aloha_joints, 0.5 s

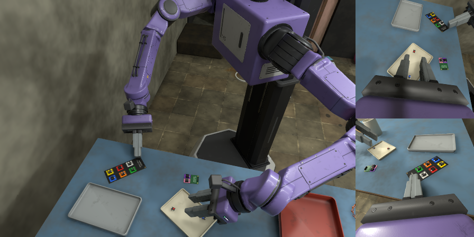R joints 96 -16 46 55 47 -17 79, 570 263 19, 24 84 -48, 96 -27 0, 0. L joints 123 109 53 100 101 61 -72, 477 500 52, 62 -43 -65, -57 -82 0, 30. Torso joints 654. Camera 626 796 675, -24 -68 -69, -94 33 1
[2.143, 1.903, 0.926, 1.739, 1.770, 1.058, -1.256, 0.31, 1.681, -0.271, 0.800, 0.960, 0.814, -0.299, 1.379, 0.00, 0.654]

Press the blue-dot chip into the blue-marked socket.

[2.151, 1.919, 0.907, 1.627, 1.848, 1.196, -1.522, 0.31, 1.680, -0.281, 0.785, 0.949, 0.814, -0.306, 1.395, 0.00, 0.654]
